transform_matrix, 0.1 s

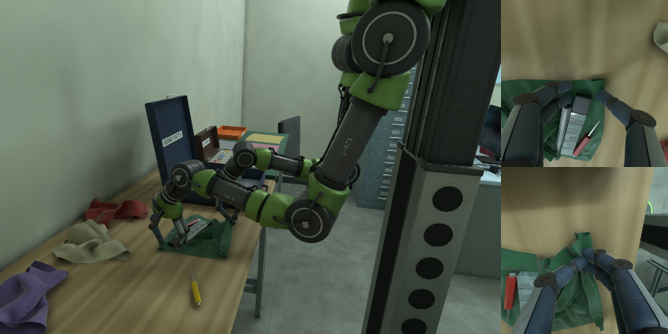R 438 -107 848, -14 1 -99, -99 -1 14, 0, tips 0 -4 146, 12 4 148, -12 4 147. L 578 83 845, 0 -2 -100, 99 -13 0, 36, tips 0 27 145, 12 -26 146, -12 -26 147. Base. Camera 219 847 1356, 15 -94 -31, -98 -18 5
right matrix: 0.004 -0.990 -0.140 0.438 -1.000 -0.006 0.013 -0.107 -0.013 0.140 -0.990 0.848; gripper: 0.000; thumb: 0.000 -0.004 0.146; index: 0.012 0.004 0.148; middle: -0.012 0.004 0.147
left matrix: 0.127 0.992 -0.004 0.578 0.992 -0.128 -0.020 0.083 -0.020 -0.001 -1.000 0.845; gripper: 0.036; thumb: 0.000 0.027 0.145; index: 0.012 -0.026 0.146; middle: -0.012 -0.026 0.147
base: 0.000 0.000 0.000

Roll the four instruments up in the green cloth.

right matrix: 0.005 -0.990 -0.140 0.438 -1.000 -0.006 0.013 -0.107 -0.014 0.140 -0.990 0.848; thumb: 0.000 0.026 0.125; index: 0.012 -0.021 0.132; middle: -0.012 -0.020 0.133
left matrix: 0.137 0.991 -0.004 0.576 0.990 -0.137 -0.014 0.071 -0.014 -0.002 -1.000 0.839; thumb: 0.000 0.028 0.145
